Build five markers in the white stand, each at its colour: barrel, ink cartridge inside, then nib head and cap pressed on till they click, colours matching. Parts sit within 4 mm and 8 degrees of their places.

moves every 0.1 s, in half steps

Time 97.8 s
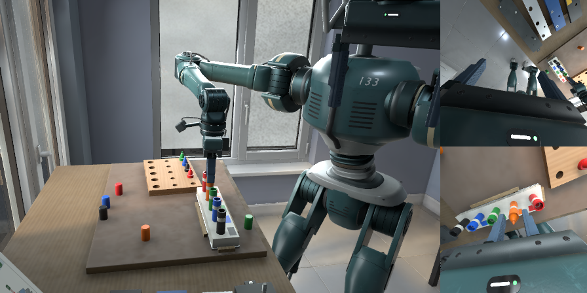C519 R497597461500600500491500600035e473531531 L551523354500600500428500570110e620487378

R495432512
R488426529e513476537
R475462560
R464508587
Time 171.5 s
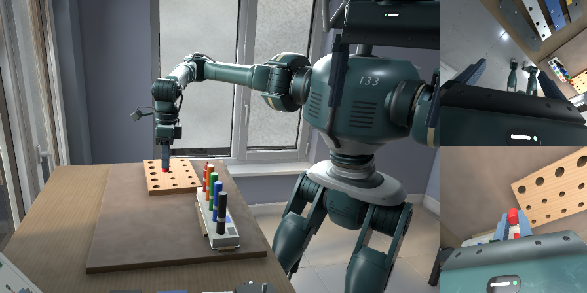C519 R466595475499600500491500600020e479534548 L551524354500600500428500570110e620487378

R588446495498500499500e505484507
R589448496e503480503
R588450495
R579466496
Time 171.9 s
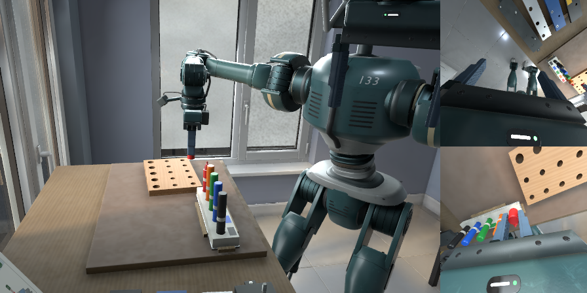C519 R485584474499600500491500600020e480530549 L551524354500600500428500570110e620486378

R568484497
R543508499
R520522498
R504522498
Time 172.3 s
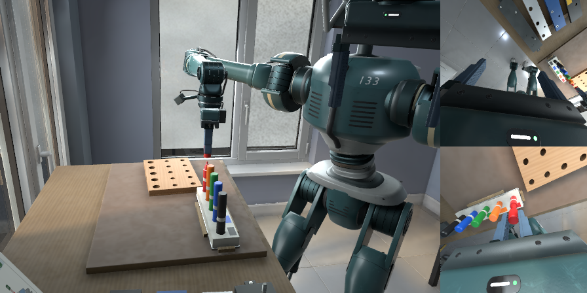C519 R495584474499600500491500600020e479530547 L551524354500600500428500570110e620486378

R500512500
hold
hold
hold
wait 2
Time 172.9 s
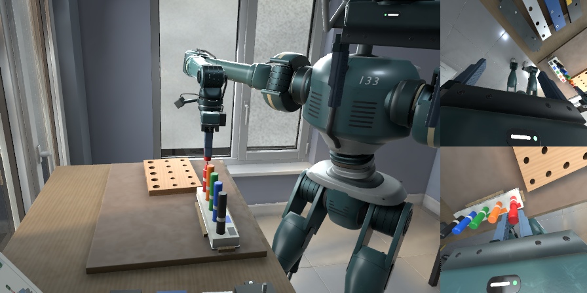C519 R495585474500600500491500600020e479530547 L551524354500600500428500570110e620486378

R498516499
R498532499
R500538500
R502532501
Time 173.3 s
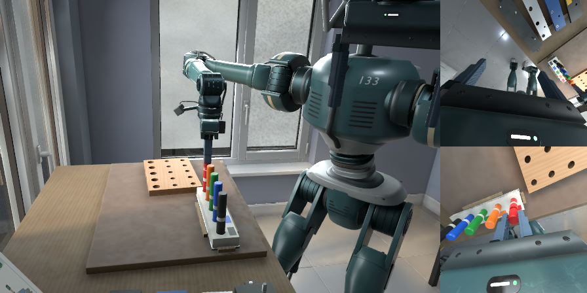C519 R494591474500600500491500600020e479532547 L551524354500600500428500570110e620486378

R500530500
R500530500
R500532500
R499538502
